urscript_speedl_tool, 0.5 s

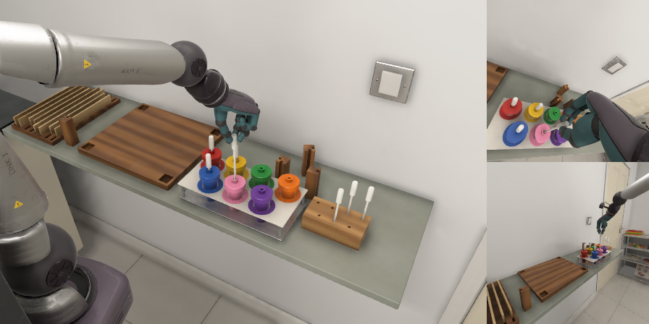R -22 535 749, -1 100 0, 80 1 60, 6, tips 16 34 124, 24 55 125, 7 56 126, -10 40 63, -22 39 57. Base. Camera 762, 0 63 78, 100 1 0

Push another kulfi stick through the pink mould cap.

speedl(in_tool([0.001, 0.001, -0.032, 0.00, 0.00, 0.00]), a=5)
rq_move(255)
set_thumb([0.000, 0.000, 0.000])
set_index([0.000, 0.000, 0.000])
set_middle([0.000, 0.000, 0.000])
set_ring([0.000, 0.000, 0.000])
set_little([0.000, 0.000, 0.000])
set_base([0.000, 0.000, 0.000])
